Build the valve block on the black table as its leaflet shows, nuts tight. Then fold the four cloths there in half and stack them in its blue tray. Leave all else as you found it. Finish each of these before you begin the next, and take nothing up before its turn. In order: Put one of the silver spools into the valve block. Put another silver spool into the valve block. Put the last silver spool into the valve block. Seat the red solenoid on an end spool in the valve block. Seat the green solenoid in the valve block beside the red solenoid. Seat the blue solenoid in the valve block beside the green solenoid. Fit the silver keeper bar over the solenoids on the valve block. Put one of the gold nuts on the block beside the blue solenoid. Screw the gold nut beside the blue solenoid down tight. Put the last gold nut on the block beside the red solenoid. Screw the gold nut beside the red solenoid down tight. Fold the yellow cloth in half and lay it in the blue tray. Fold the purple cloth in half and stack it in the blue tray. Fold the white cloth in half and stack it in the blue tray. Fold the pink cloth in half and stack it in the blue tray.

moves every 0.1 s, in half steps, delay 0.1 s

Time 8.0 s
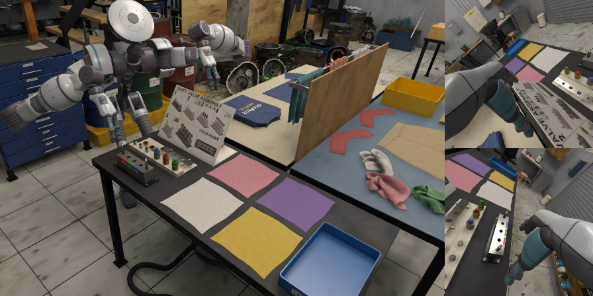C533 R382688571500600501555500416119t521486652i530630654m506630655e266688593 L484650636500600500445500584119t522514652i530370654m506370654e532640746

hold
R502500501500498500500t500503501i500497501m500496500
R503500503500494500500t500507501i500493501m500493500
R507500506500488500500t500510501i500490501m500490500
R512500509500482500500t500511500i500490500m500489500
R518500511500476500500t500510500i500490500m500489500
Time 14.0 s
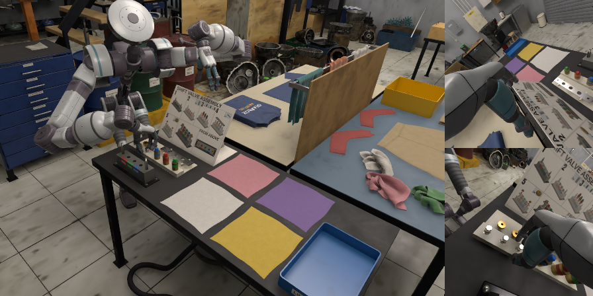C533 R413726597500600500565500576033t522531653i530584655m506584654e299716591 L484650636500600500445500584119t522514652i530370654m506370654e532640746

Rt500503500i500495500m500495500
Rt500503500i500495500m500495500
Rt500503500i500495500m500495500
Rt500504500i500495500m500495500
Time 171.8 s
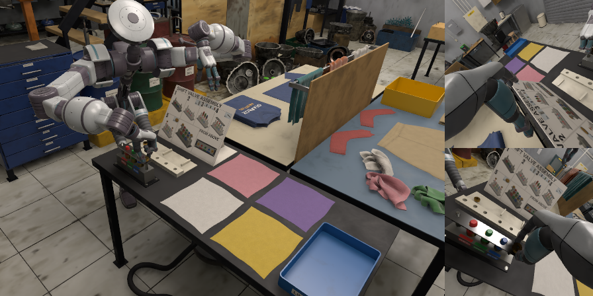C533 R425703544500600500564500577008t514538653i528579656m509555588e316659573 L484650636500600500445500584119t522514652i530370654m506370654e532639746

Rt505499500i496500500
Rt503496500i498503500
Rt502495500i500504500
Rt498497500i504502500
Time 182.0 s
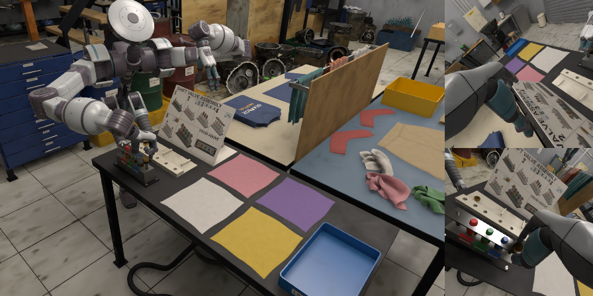C533 R425704544500600500564500577020t522530653i523585655m508554593e315659573 L484650636500600500445500584119t522514652i530370654m506370654e532639746

hold
R500502500
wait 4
R500498500
R500496500
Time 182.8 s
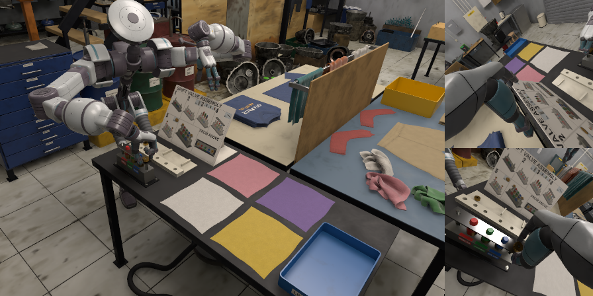C533 R425705544500600500564500577020t522530653i523585655m508554593e315659573 L484650636500600500445500584119t522514652i530370654m506370654e532639746

R500494500
hold
R500496500
hold
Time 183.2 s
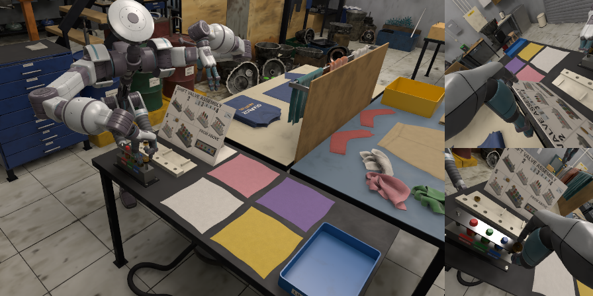C533 R425704544500600500564500577020t522530653i523585655m508554593e315659573 L484650636500600500445500584119t522514652i530370654m506370654e532639746

hold
hold
Rt500502500i500498500
Rt499505500i500495500
hold
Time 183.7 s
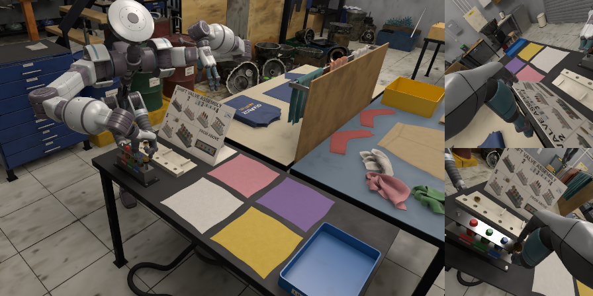C533 R425703544500600500564500577018t522531653i523584655m508554593e315659573 L484650636500600500445500584119t522514652i530370654m506370654e532639746

Rt500504500i501495500
Rt500504500i500499500
hold
Rt500501500i500497499
Rt501504499i501492498m500500498
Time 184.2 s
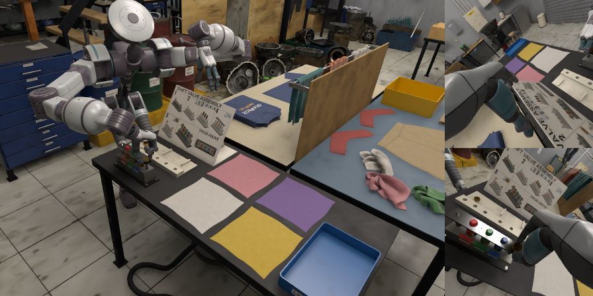C533 R425703544500600500564500577012t521536653i523582655m508554593e315659573 L484650636500600500445500584119t522514652i530370654m506370654e532639746

Rt501508498i502489498m500499496
Rt501509497i502488497
Ri502488497m500500496
Rt501509498m500500496
Rm500500496
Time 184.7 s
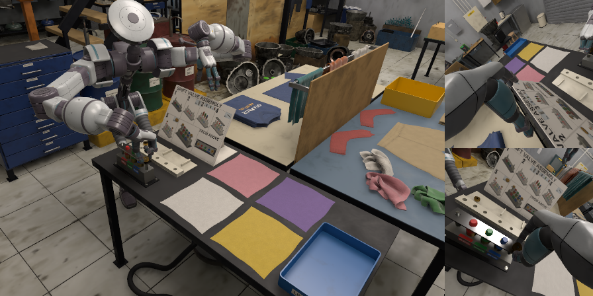C533 R425704544500600500564500577010t521537653i524580655m508554589e316659573 L484650636500600500445500584119t522514652i530370654m506370654e532639746

Rm500500496
hold
Rm500500496
hold
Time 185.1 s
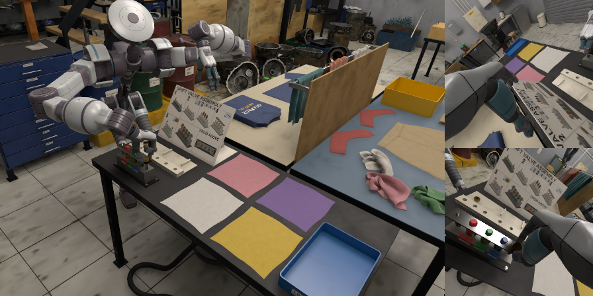C533 R425703544500600500564500577010t521537653i524580655m509554584e316659573 L484650636500600500445500584119t522514652i530370654m506370654e532639746

Rm500500497
Rm500501498
R500500500
hold
R500500500500506500500
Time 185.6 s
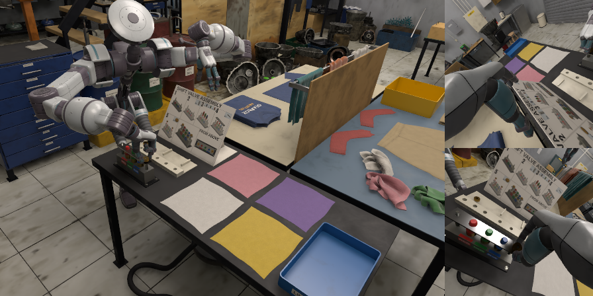C533 R425703544500600500564500577010t521537653i524580655m509555579e316659573 L484650636500600500445500584119t522514652i530370654m506370654e532639746

R498500499500520500500
R498500499500530500500
R500500500500532500500
R500500500500532500500
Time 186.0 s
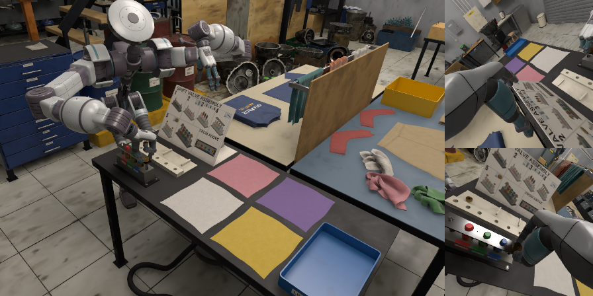C533 R425704544499600500574500567010t520536653i524579655m509555579e312659574 L484650636500600500445500584119t522514652i530370654m506370654e532639746

R500500500501534498500
R500498500501534498500
R499498502501534498500t505510498m500501499
R499500502498534499500
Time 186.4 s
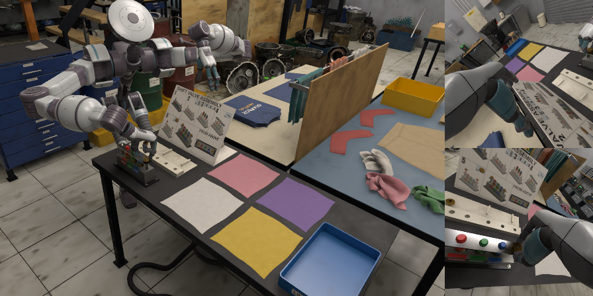C533 R425703544499600501588500548010t518536653i524578655m509555579e306659575 L484650636500600500445500584119t522514652i530370654m506370654e532640746

R499500502498534499500
R500498500501534498500
R500498500501534498500
R500500500501534498500
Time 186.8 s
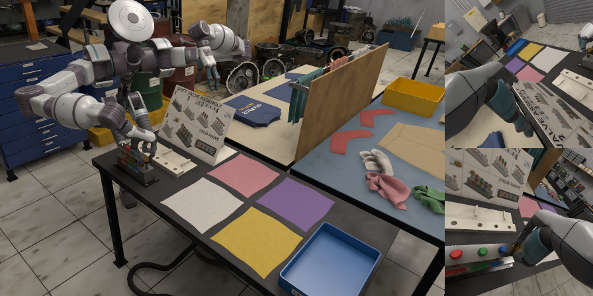C533 R425703544499600500596501529010t519536653i524577654m509556579e299658576 L484650636500600500445500584119t522514652i530370654m506370654e532639746

R500500500498534499500t506510498i500492498
R500498500498534499500
R500498500498528499500
R500500500501520498500
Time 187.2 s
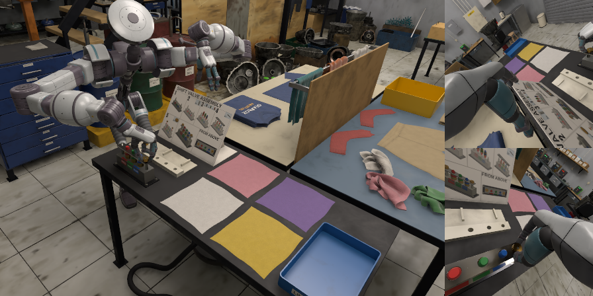C533 R425703543500600500600500504010t518536653i524578655m509556578e295657577 L484650636500600500445500584119t522514652i530370654m506370654e532639746

R499500502500514500500t508511498
R499500504500512500500
R501500502500512500500
R502500501500512500500
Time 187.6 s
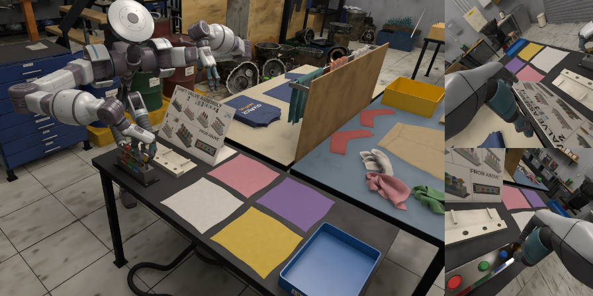C533 R425703543500600500600500493009t519537653i523578655m509556578e292656577 L484650636500600500445500584119t522514652i530370654m506370654e532639746

R501498502500510500500
R501498502500510500500
R501500502500510500500
R501500502500508500500
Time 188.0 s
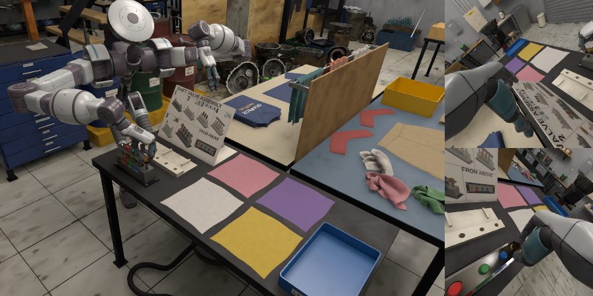C533 R425703542500600500599500486009t519537653i524577654m509556578e292656578 L483650636500600500445500584119t522514652i530370654m506370654e532639746

Rt508509497i501493498
R501498502500502500500
hold
hold
R501498504500504500500
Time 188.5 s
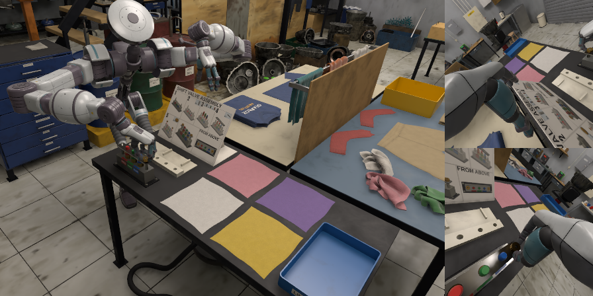C533 R425704542500600500598500483009t520537652i524576654m509556578e291656578 L484650636500600500445500584119t522514652i530370654m506370654e532639746

R501498502500522500500
R501498502499542502500
R499498502499554502500
R501498502500558500500
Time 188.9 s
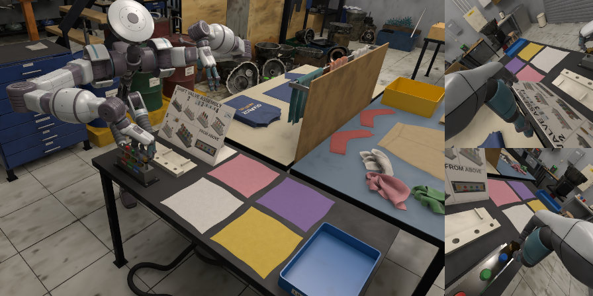C533 R425704542500600500595500469009t520537652i524576654m509556578e290655578 L483650636500600500445500584119t522514652i530370654m506370654e532639746

R501498504500564500500t507509498
R503496505500568500500i500496499
R503496503498570499500
R503496503498570501500
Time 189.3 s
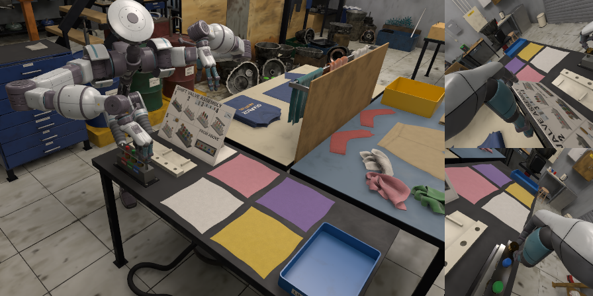C533 R423704541500600501573501432006t519538652i524574654m509556578e291653578 L483650636500600500445500584119t522514652i530370654m506370654e532639746

R503498503499566502500
R503498503499562502500i500499500
R504498501499562502500
R504498501498560501500t504507499i501497499
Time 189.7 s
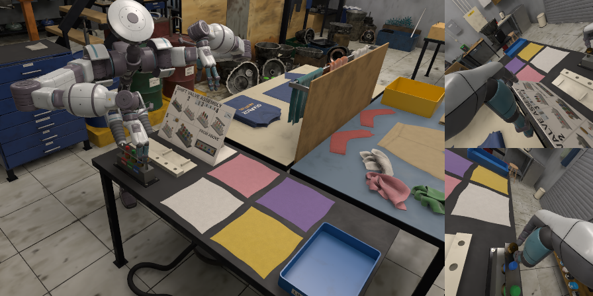C533 R422704541501600501535501406005t518538652i524572653m509556578e297653576 L483650636500600500445500584119t522514652i530370654m506370654e532639746

R506498502499554502500t504507499
R506498502499550502500t506509499i501496499
R502502499500482500500
R502502499t508508499i500497500
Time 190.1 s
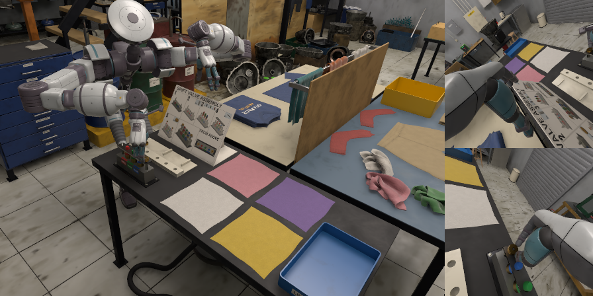C533 R422703541501600501498501400002t514540652i525569652m509556578e306653575 L483650636500600500445500584119t522514652i530370654m506370654e532639746

Rt510508499
Rt506509498i500497499
Ri500496499
R504500501t506507499i500499500m500500501
